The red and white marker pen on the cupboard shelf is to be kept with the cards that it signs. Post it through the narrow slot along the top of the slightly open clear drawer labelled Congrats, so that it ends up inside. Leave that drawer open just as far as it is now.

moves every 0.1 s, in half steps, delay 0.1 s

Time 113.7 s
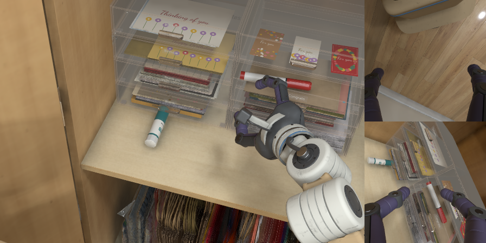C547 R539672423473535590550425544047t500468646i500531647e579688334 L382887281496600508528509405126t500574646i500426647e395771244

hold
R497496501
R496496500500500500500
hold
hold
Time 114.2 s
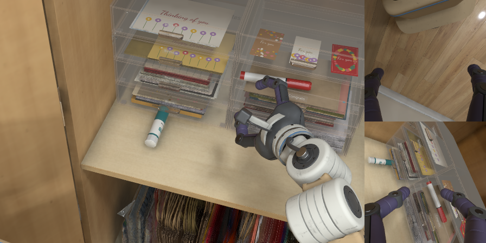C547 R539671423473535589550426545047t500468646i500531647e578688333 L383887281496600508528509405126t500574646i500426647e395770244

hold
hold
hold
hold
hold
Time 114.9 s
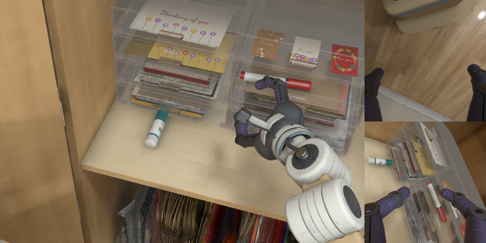C547 R539671423473535589550426545047t500468646i500531647e578688333 L382887281496600508528509405126t500574646i500426647e395771244

done
